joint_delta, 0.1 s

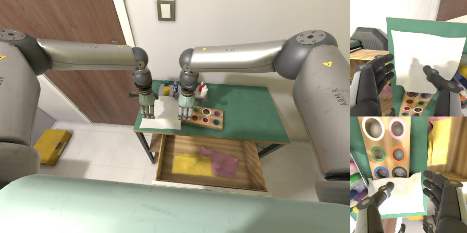R joints 97 7 -113 82 -69 11 -12, 544 -12 916, -1 0 -100, -100 5 1, 64, tips 0 -42 145, 23 40 147, 0 40 147, -23 40 147. L joints 97 31 -114 94 -69 5 -29, 546 178 906, -1 -1 -100, 100 -2 -1, 65, tips 0 42 145, 23 -40 146, 0 -40 147, -23 -40 147. Torso joints 776. Base. Head 5 56. Camera 127 7 1491, 55 5 -83, 9 -100 0

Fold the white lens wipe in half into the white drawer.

R488446489395502527467501t500500500i500500500m500500500r500500500 L493493488429509518440501t500500500i500500500m500500500r500500500 B500500500
